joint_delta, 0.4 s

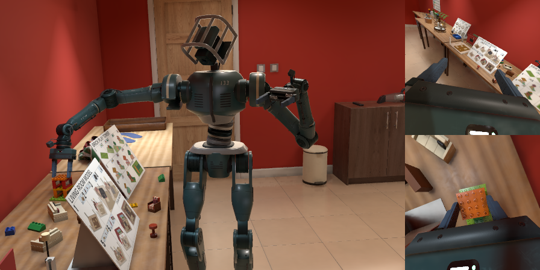R joints 41 86 -65 65 -72 49 -28, 406 -661 107, 36 0 -93, -1 -100 -1, 63. L joints 11 42 32 136 -98 75 -3, 416 283 433, 80 -56 -22, -57 -82 3, 110. Torso joints 462. Base. Camera 2032 313 672, -96 -18 -22, -18 98 -4

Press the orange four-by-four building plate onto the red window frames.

R488482494481509485487490 L506504490500494498507500 T499 B500500500
